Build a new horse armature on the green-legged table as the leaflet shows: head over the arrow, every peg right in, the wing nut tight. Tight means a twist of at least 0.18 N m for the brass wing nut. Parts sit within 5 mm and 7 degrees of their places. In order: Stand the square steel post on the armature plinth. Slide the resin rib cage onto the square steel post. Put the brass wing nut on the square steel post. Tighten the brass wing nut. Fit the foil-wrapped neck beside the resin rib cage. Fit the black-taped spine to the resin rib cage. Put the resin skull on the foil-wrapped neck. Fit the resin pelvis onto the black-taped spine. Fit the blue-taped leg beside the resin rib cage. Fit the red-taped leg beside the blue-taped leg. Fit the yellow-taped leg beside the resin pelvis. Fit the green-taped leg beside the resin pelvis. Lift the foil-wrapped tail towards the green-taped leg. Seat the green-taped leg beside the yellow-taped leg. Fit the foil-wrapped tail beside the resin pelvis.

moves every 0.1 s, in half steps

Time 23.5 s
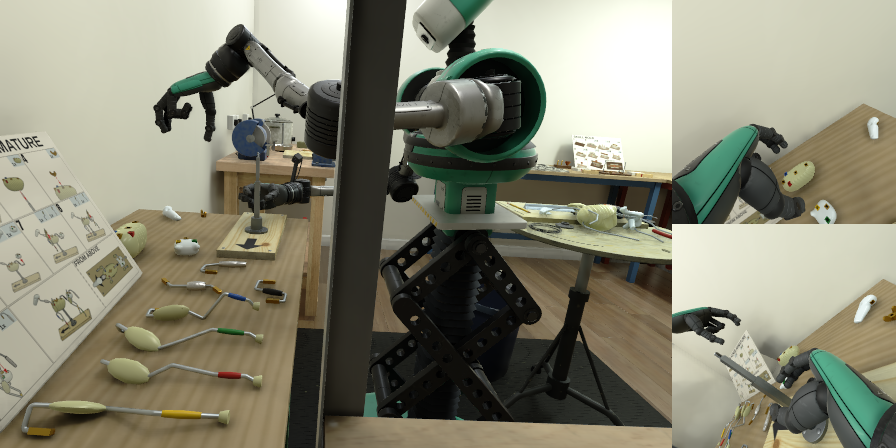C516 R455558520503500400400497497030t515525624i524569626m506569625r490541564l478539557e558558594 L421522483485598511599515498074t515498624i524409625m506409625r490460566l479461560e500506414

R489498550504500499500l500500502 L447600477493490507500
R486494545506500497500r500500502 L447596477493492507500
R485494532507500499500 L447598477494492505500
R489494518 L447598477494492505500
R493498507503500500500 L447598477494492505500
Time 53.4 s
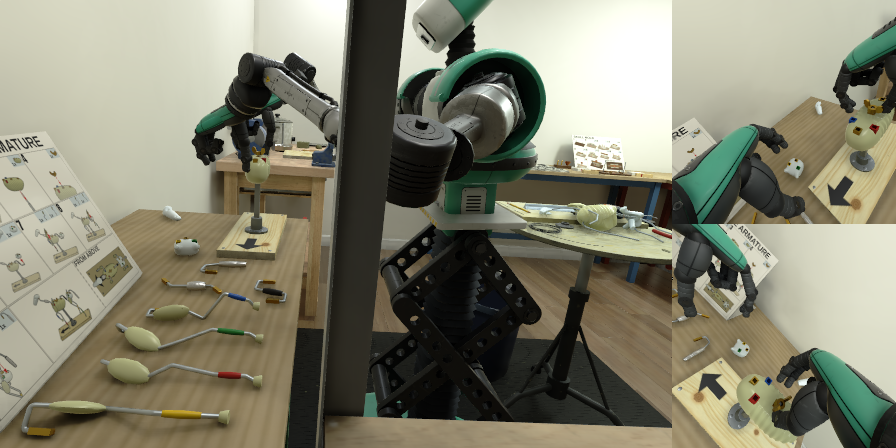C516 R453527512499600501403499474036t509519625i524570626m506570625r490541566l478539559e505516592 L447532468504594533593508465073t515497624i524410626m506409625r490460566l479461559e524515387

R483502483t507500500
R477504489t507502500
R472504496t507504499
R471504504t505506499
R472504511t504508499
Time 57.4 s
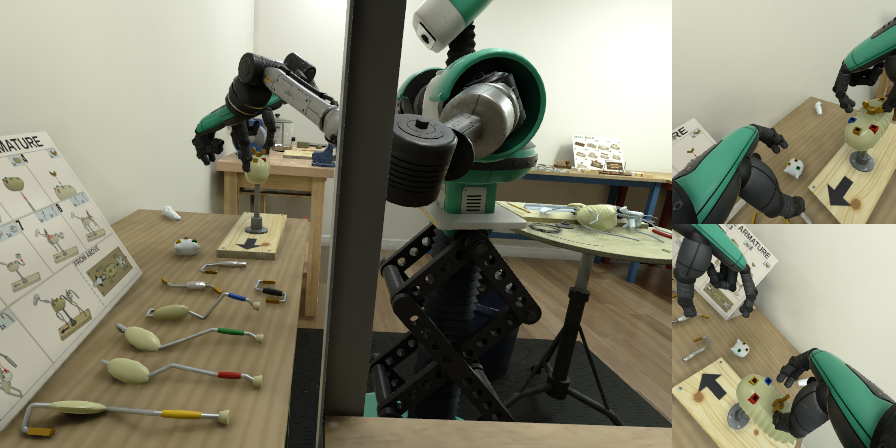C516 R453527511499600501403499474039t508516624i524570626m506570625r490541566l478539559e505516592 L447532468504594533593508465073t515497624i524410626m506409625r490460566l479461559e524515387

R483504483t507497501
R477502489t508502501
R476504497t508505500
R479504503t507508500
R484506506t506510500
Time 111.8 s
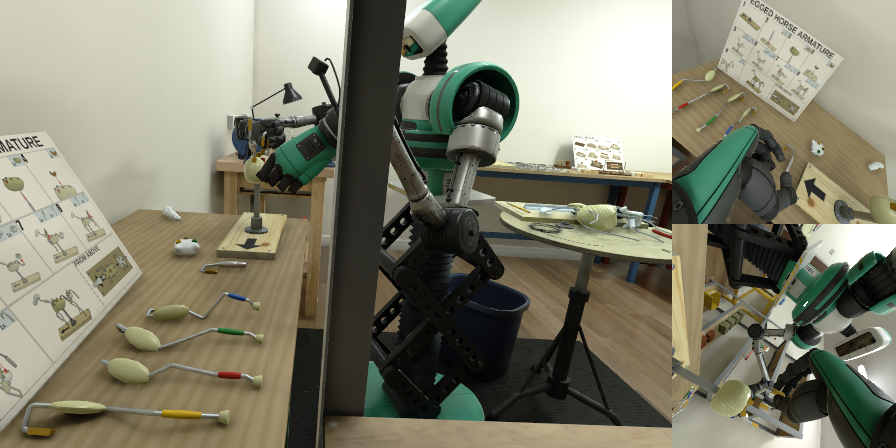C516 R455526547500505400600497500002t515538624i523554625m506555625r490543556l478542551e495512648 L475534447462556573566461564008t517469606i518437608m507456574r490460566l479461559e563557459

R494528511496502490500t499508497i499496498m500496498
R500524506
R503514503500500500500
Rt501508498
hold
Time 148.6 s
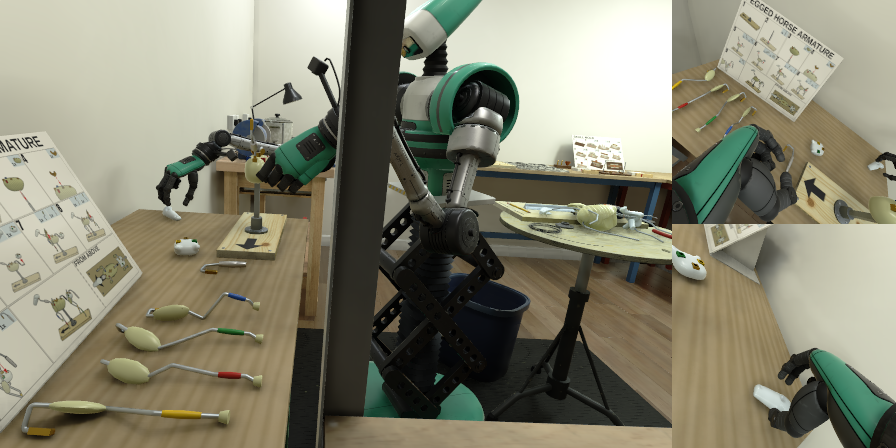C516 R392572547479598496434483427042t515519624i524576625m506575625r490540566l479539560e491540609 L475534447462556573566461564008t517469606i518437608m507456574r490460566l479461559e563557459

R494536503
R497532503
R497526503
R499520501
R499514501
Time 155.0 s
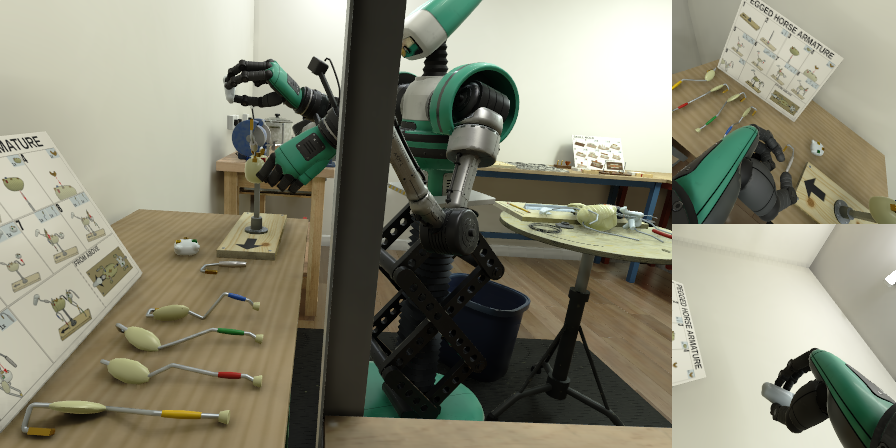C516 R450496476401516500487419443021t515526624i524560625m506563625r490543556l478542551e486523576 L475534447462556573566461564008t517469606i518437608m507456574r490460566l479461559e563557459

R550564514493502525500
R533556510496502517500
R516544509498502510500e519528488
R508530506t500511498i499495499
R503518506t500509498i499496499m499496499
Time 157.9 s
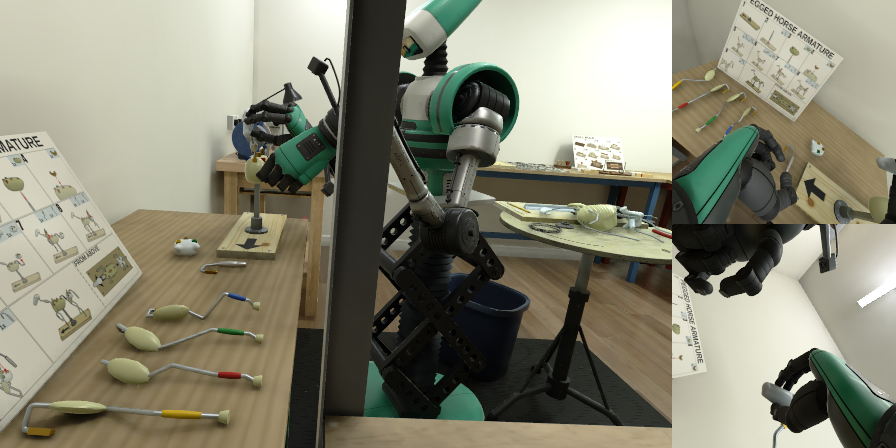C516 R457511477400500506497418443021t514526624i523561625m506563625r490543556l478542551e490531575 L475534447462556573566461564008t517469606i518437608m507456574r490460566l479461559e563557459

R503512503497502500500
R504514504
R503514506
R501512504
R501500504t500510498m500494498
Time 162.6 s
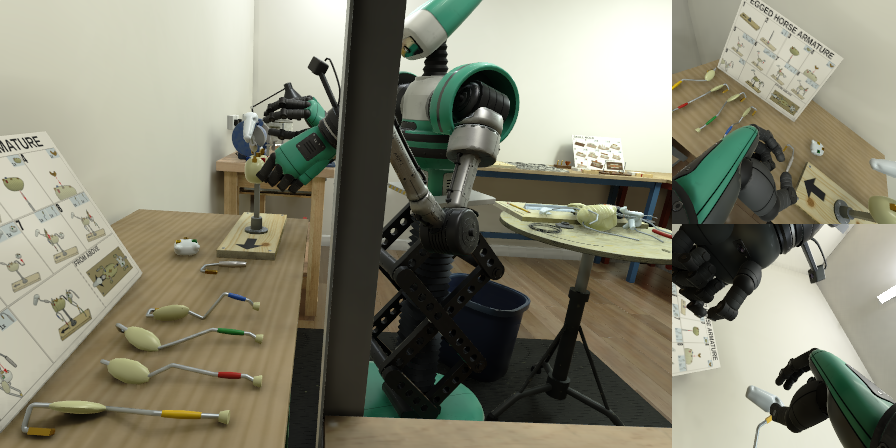C516 R467510478402516509482424438023t515526624i524564626m507565626r490540566l478539559e492531572 L475534447462556573566461564008t517469606i518437608m507456574r490460566l479461559e563557459

R489468515516504467500t500505500i500493500m500494500e485454481
R488468516516502467500t500505500i500493500m500494500e485452481
R488468516515502465500t500505500i500493500m500494500e487450479
R488472516515502465500t500505500i500493499m500494499e490450480
R491474514513498464500t500505500m500494499e490450482
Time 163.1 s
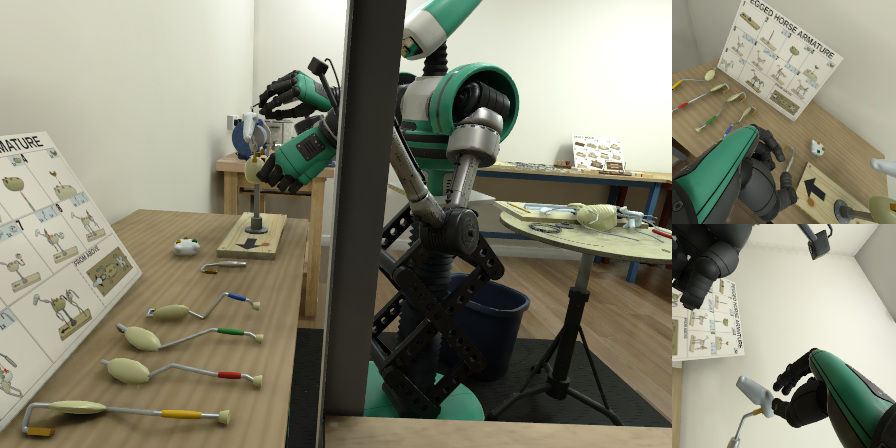C516 R464503481411542515461442429007t515533625i524553626m507556626r490540566l478539559e487520570 L475534448462556573566461564008t517469606i518437608m507456574r490460566l479461559e563557459

R491476514511496464500t500505500m500494500e492454488
R491480514506492465500t500505500e492460494
R491480511503490465500t500505500e490460498
R491486511502488463500t500505500e490464501
R491486511501488462500t500502499i500499500m500499499e491466502
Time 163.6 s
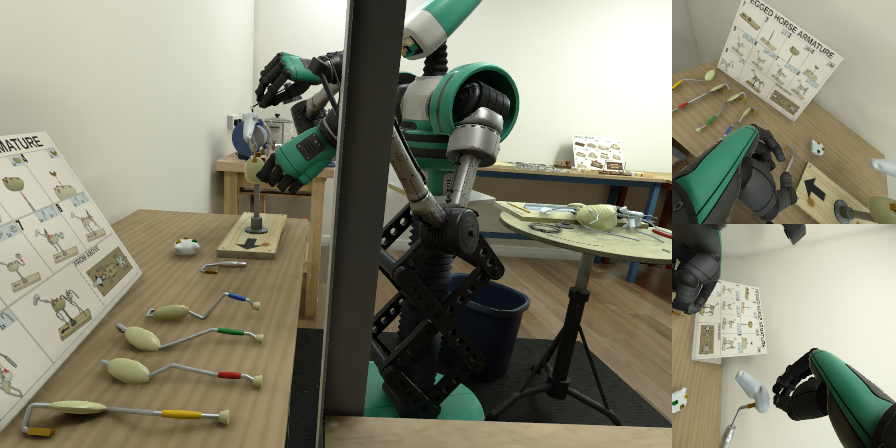C516 R463499483427567512451461422000t515539625i524551625m507551626r490540566l478539559e483510572 L475534448462556573566461564008t517469606i518437608m507456574r490460566l479461559e563557459

R491484511499488463500t500507498i499496499m499497498r500500499l501500499e493464504
R491486511501488465500t501511496i498494498m499495497r500500497l501501497e493466504
R488488511498486467500t501509497i499495498e492470509
R488492511495484467500t500503499i500498499m500499499r500500497e491474516
R485494513490482468500r500500497l500500498e490482522
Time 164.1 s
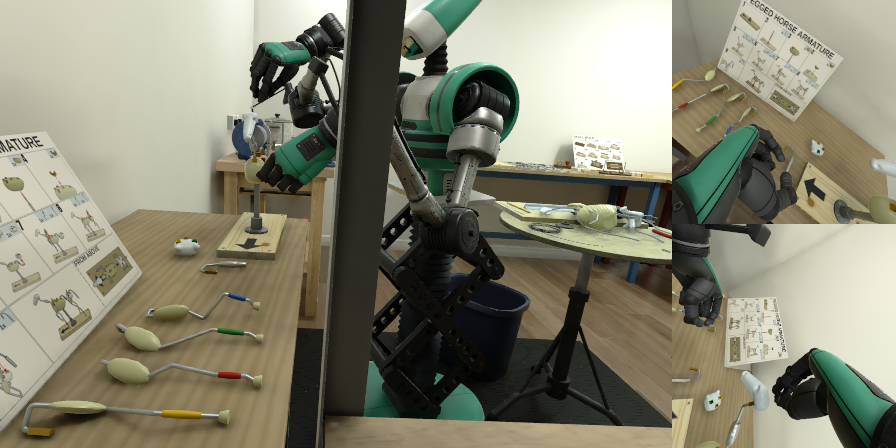C516 R461496485449586504451475417000t515542624i524550625m506549625r490540563l479540556e480503577 L475534447462556573566461564008t517469606i518437608m507456574r490460566l479461559e563557459

R486496515487480471500l500500498e493500519
R486496515486478472500r500501498l500501498
R488500513486478472500
R485500513486478472500e498512515
R485500511486478472500l500500501e496502517
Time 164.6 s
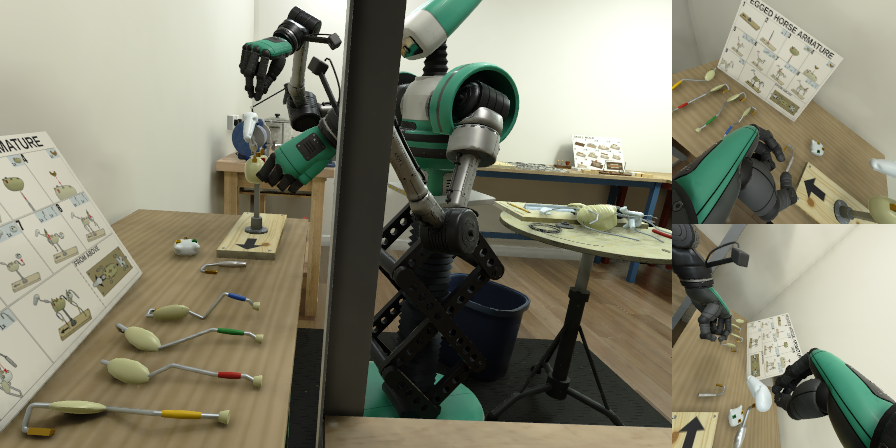C516 R458495486470595488460477411000t515541624i524550625m506550625r490541560l479541554e478506585 L475534448462556573566461564008t517469606i518437608m507456574r490460566l479461559e563557459

R485504513486480475500e498504513
R489512512488484478500
R494520508492488485500
R497526505495492491500e501508501
R500522503e498498504
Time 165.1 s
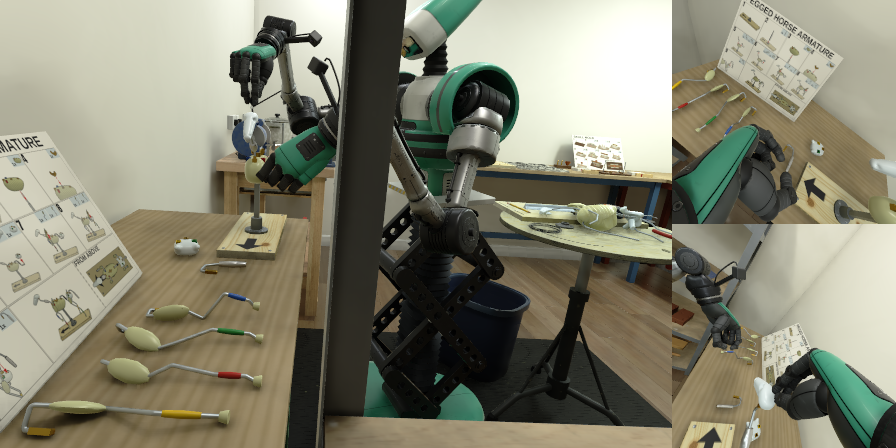C516 R456498487491597476470475408000t515541624i524550625m506550625r490541560l478540555e478510590 L475534447462556573566461564008t517469606i518437608m507456574r490460566l479461559e563557459

R501518504499500499500e499492501
hold
hold
hold
hold
R501504504
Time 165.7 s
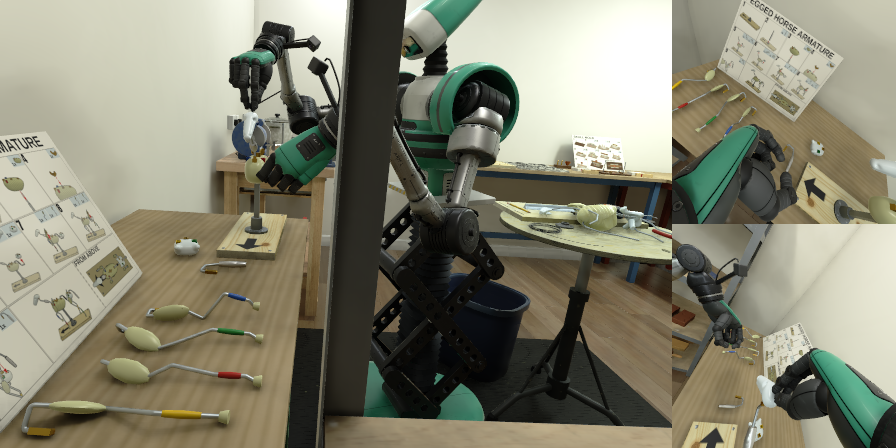C516 R456501487492597476470474408000t515541624i524550625m506550625r490541560l478540555e477509593 L475534447462556573566461564008t517469606i518437608m507456574r490460566l479461559e563557459

R503508503
R503510503
R501512501
R501512501
R501514501
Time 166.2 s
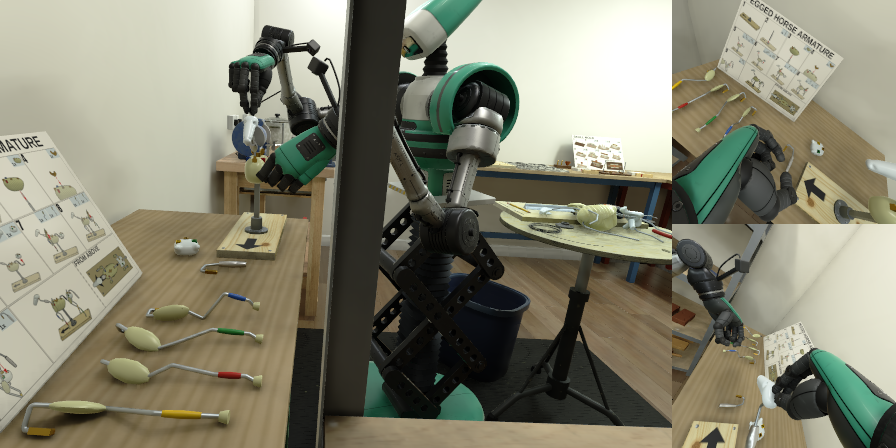C516 R456503487492597476470475408000t515541624i524550625m506550625r490541560l478540555e478511593 L475534447462556573566461564008t517469606i518437608m507456574r490460566l479461559e563557459

R504514502
R504514502
R503514503t501507498i498497499m500496499
R501500504t501511496i498494498m500494498r500501499l501500499
R500498503t501511496r500501498l500501498
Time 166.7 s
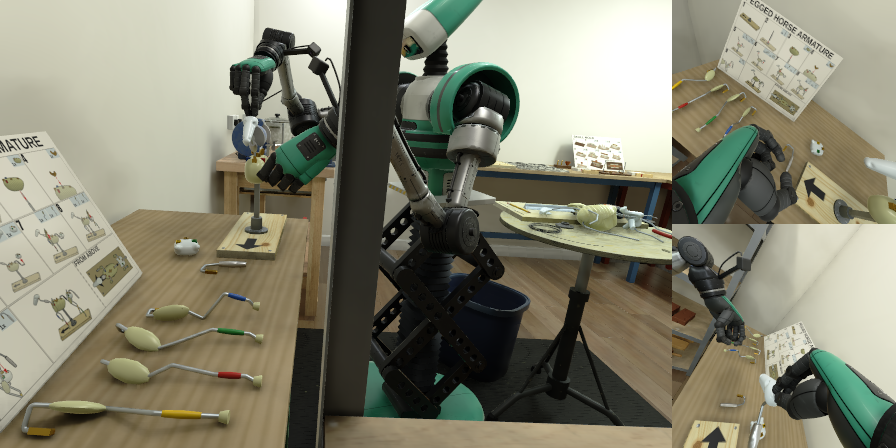C516 R456504487492597476470474408000t515542624i524549625m507549625r490542560l479541555e478512593 L475534448462556573566462564008t517469606i518437608m507456574r490460566l479461559e563557459

Rr500501497
Rm499495497l500501498
Rr499501498l500501498
Rt501511495i498495498m499496497r499501498
Rt501503498i499499499m499499499r500501498l500501498
Rt501501499i500500499m499500500r500499500l501499500
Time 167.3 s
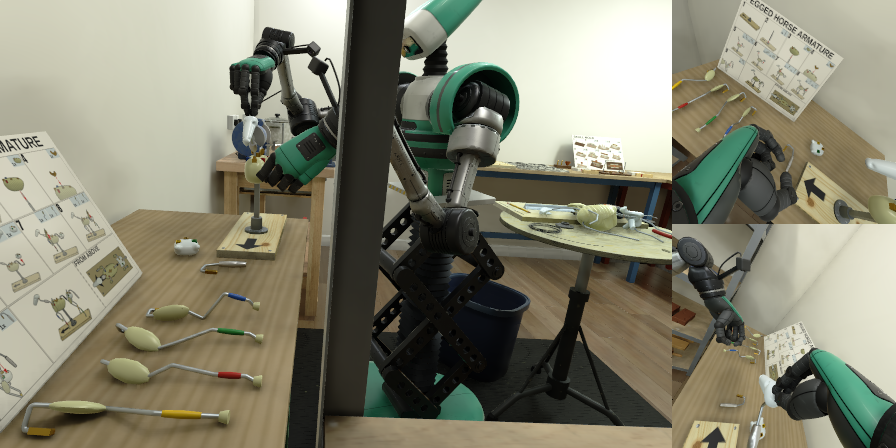C516 R456504487492597476470475408000t515542623i524549625m506549624r490543556l478542551e478511593 L475534448462556573566461564008t517469606i518437608m507456574r490460566l479461559e563557459

R501500501r500499502l501498502
R501494504i500499500r500499503
R501490504r500500503l500499502
R501486504r500500502l500500502
R503488503
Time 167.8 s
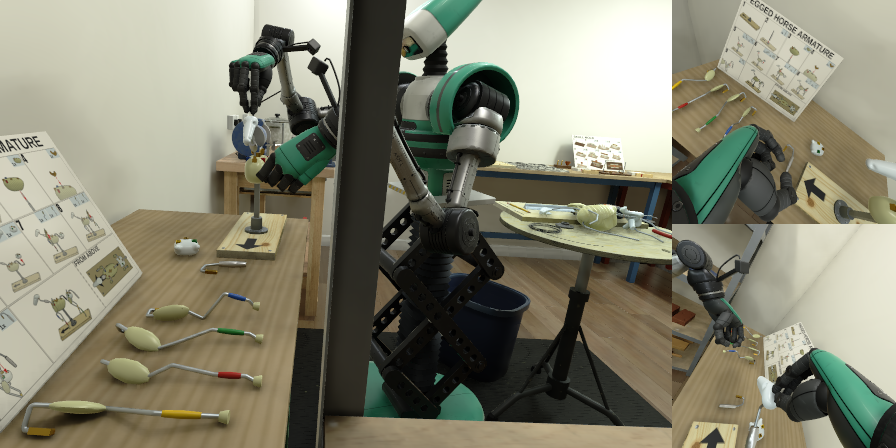C516 R456502487492597476470475408000t515541623i524550625m505550625r490542559l478540554e478510592 L475534447462556573566461564008t517469606i518437608m507456574r490460566l479461559e563557459

Rt501503499i499498499m501499499
hold
hold
Lt500500501i499499501m500500501
Lt501504506i499492509m499500509
Lt501516516i499478517m498490530
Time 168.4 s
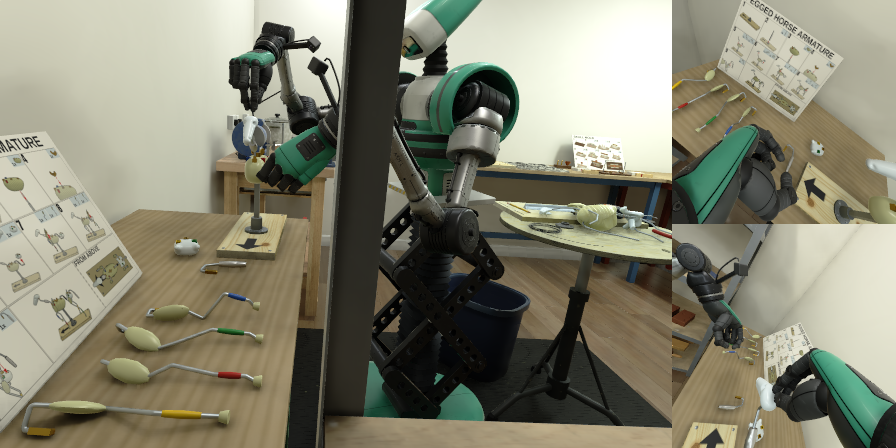C516 R456501487492597476470475408000t516541623i524550625m506550624r490542560l478541555e478510592 L475534447462556573566461564009t518470608i517435611m506457576r490460566l479461559e563557459

Lt500531517i502466515m497465546
R501500504 Lt499534511i505469507m499443541
Lt498528502m501453523
Lt497515498i505493499m503470504
Li503495499m502486499
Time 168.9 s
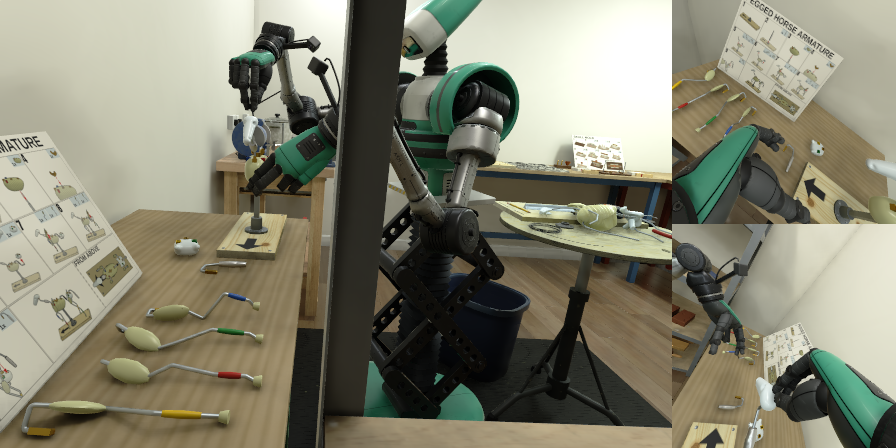C516 R456501487492597476470475408000t516541623i524550625m506550624r490542560l478541555e478510592 L475534447462556573566461564096t516510624i522398625m505402626r490460566l479461559e563557459

hold
hold
hold
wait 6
R503494503
R501488504
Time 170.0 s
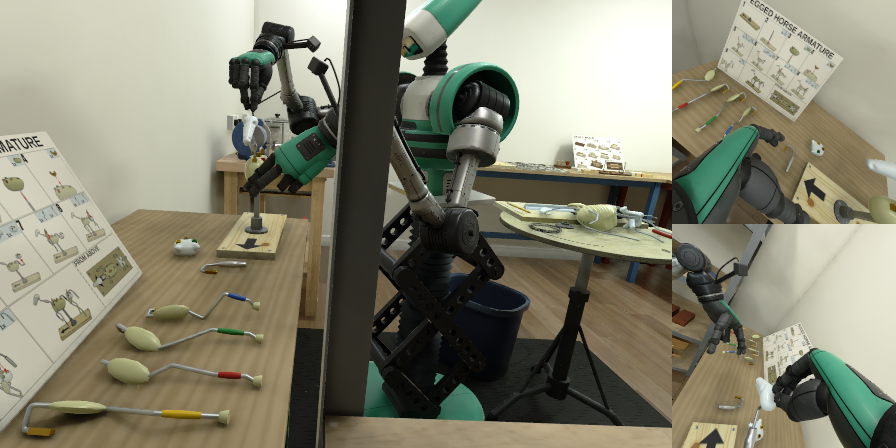C516 R456501487492597476470475408000t516541623i524550625m506550624r490542560l478541555e477509592 L475534447462556573566461564096t515512623i524394624m506394625r490460566l479461559e563557459

R496478504
R486472505
R467472505496498498500
R449478506493496498500
R437484505492496497500
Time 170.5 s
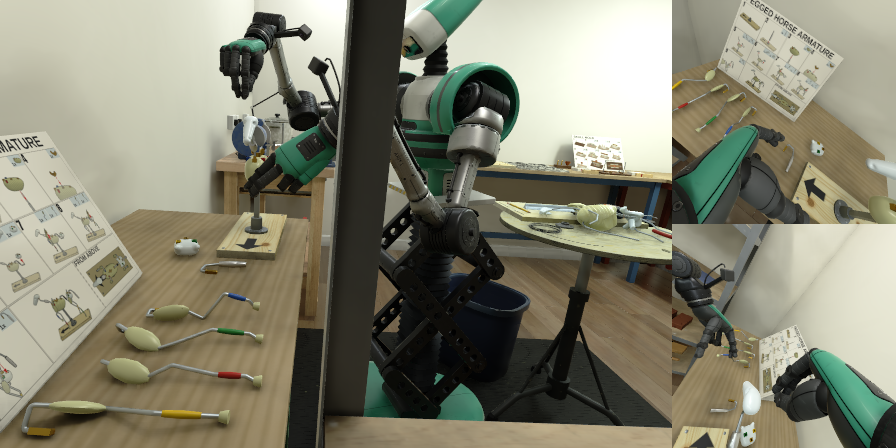C516 R449494487493596474471473408000t516541623i524550625m506550624r490542560l478541555e477506590 L475534447462556573566461564096t515512623i524394624m506394625r490460566l479461559e563557459

R439490504493496498500
R453496504493498498500
R470498505
R487498506
hold
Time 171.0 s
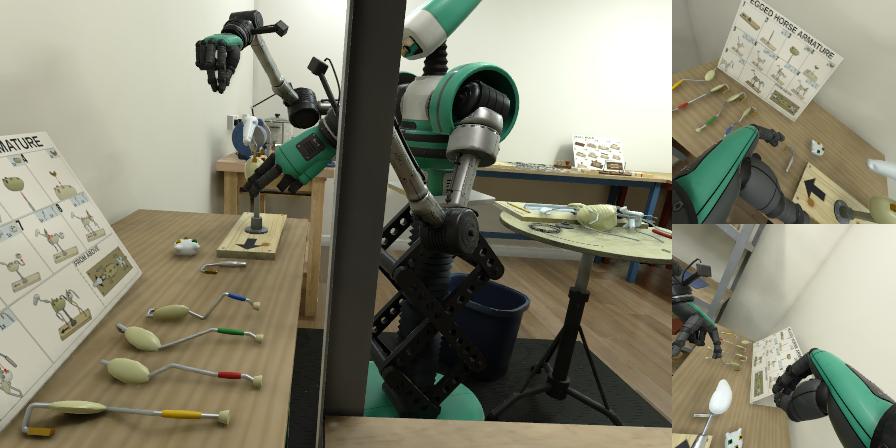C516 R439493487495595470472470409000t516541623i524550625m506550624r490542560l478541555e477504588 L475534447462556573566461564096t515512623i524394624m506394625r490460566l479461559e563557459

hold
hold
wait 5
R500508503 L501506504
R500522503e500522473 L500522503e503516489
R500540503e498550467 L500540503e505534485
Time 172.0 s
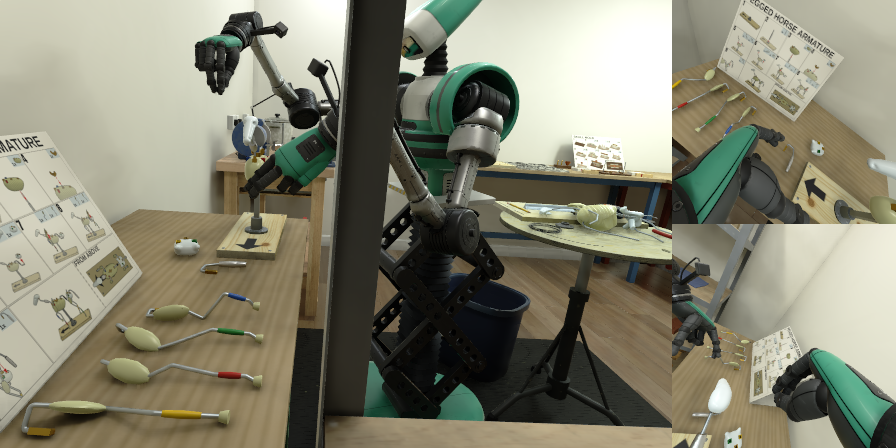C516 R438494487495595469472469409000t516541623i524550625m506550624r490542560l478541555e477505588 L475535448462556573567462564096t515512623i524394624m506394625r490460566l479461559e564558459

R500558500e495568467 L500556503e507548483
R499562501499498499500e496566471 L500560500e508550488
R501556501e493560474 L501556501501500499500e505548488
R503548506500500500500e491554475 L501548504e501546486
R504542504e491550475 L501542504e499544484
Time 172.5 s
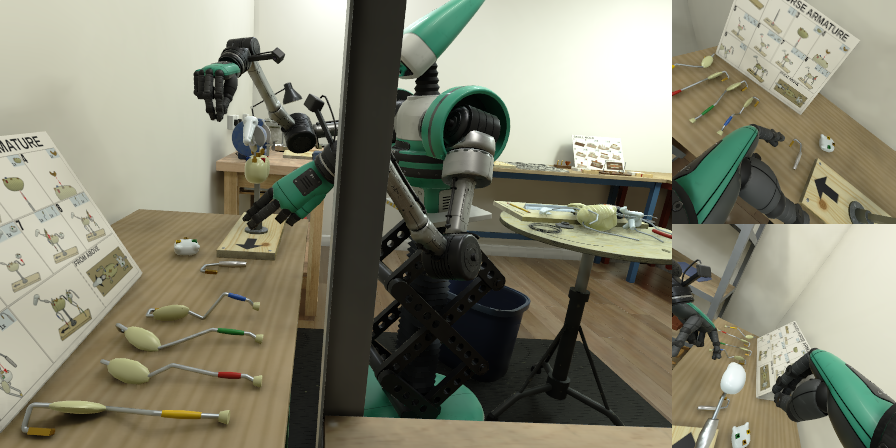C516 R438508487496595469472470409000t516541623i524550625m506550624r490542560l478541555e475524584 L475550447462556574566460564096t515512623i524394624m506394625r490460566l479461559e565571456

R504542504e490550477 L503542503e501544486
R503542503e490550477 L503542503499500501500e501544486
R504536504e489548475 L501536504e498544483
R505524503e487540474 L503526503e494538476
R507506505499500501500e494518476 L503508503e498520477
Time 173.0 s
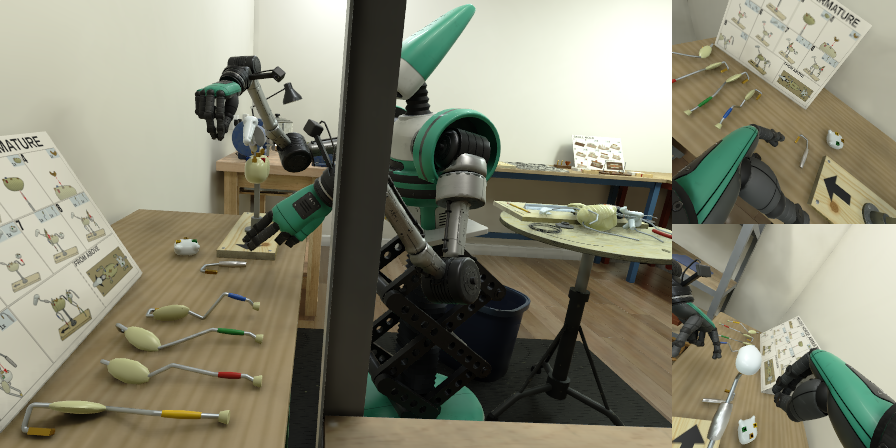C516 R438518487496595470472470409000t516541623i524550625m506550624r490542560l478541555e472538582 L475559448462556573566461564096t515512623i524394624m506394625r490460566l479461559e566583453

hold
hold
L504502504
hold
L500504503
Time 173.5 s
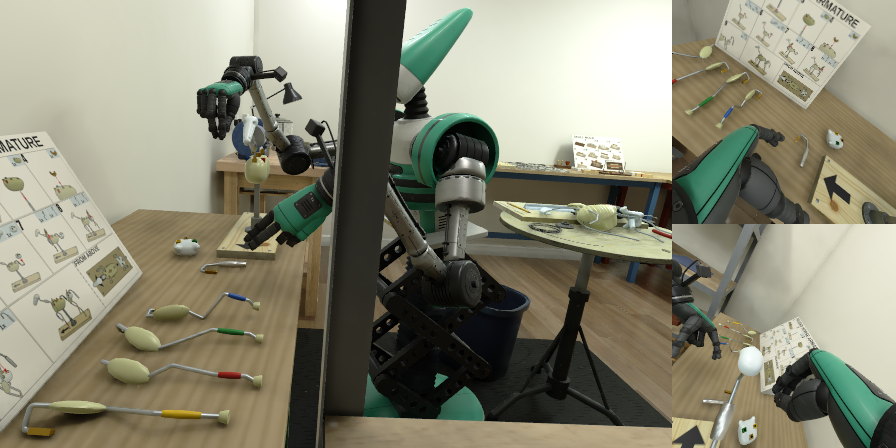C516 R439517487495595469472469409000t516541623i524550625m506550624r490542560l478541555e472539581 L475559448462556573566461564096t515512623i524394624m506394625r490460566l479461559e566583451

hold
hold
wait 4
R503502503
hold
hold
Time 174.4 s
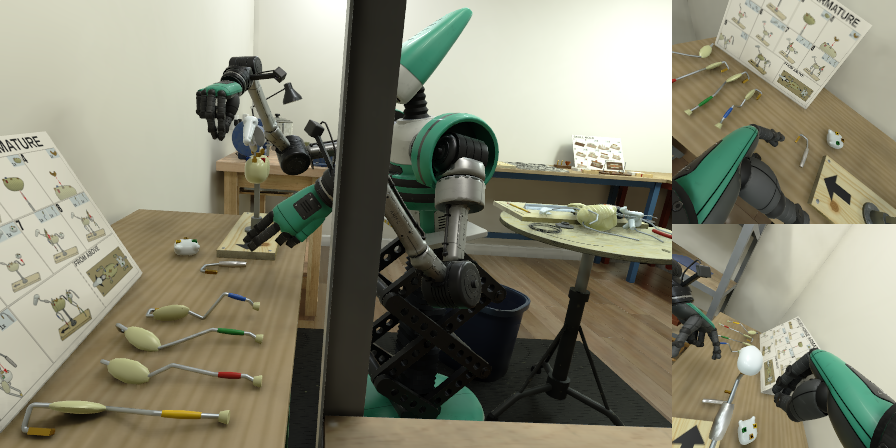C516 R439518487495595469472469409000t516541623i524550625m506550624r490542560l478541555e472539581 L475559448462556573566461564096t515512623i524394624m506394625r490460566l479461559e566583451

hold
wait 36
R508492509499498499500 L494496508497504497500t500489501i500505501m500506500
R513480515496498496500e496482501 L484492515495506494500t500484501i500511501m500512500
R521462527493498493500e490470519 L466484525491512490500t500488501i500512501m500513500e465464461
R522454537492496491500e485460535 L453478534487518485500t500493500i500511500m500512500e459440440
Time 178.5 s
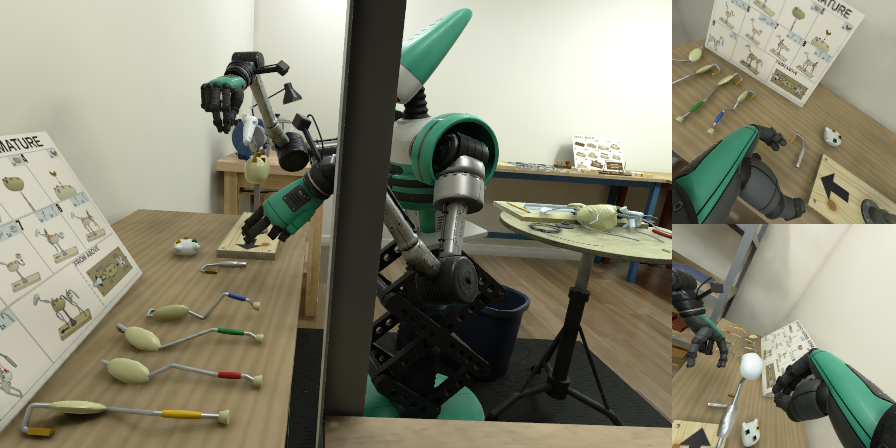C516 R442512490499594466472467410000t516541623i524550625m506550624r490542560l478541555e471537584 L470557451470561573568460561078t515498624i524406625m506406625r490460566l479461559e562580448

R511450549492498491500e487460536 L441470539485522481500t500494500i500501500m500502500e449416428
R491458556493500490500e491470526 L438470542484522479500t500489500i500503500m500503500r500500498l500500498e432412442
R467472562495504491500e495480518 L434472543483522478500t500499500i500500499m500501500r500500501l500501500e420412462
R444488563499506493500 L435476545483524478500i500504500m500503500r500500501l500500501e418412477
R428500564499508496500 L437484540481524479500i500502500l500500501e421418493
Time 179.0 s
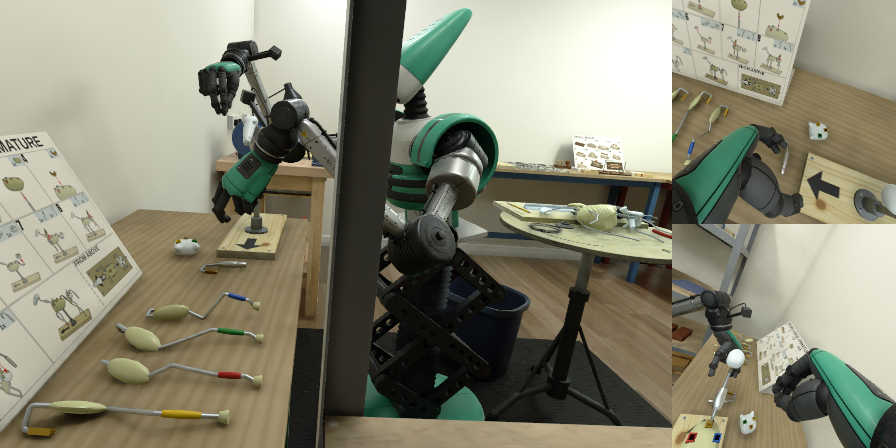C516 R437505502504593463469466411000t516541623i524550625m506550624r490542560l478541555e468532594 L457552460495574568572455554069t515493624i524409625m506410625r490460566l479461559e544558435

R421508562499506499500 L440494538481524482500e427430506
R417516558497504503500 L443508535481526485500e434442516
R418520555497502503500 L443518532481526488500e439454525
R416524553497502503500 L442528531481526493500
R418524552496502504500 L439538531479524500500
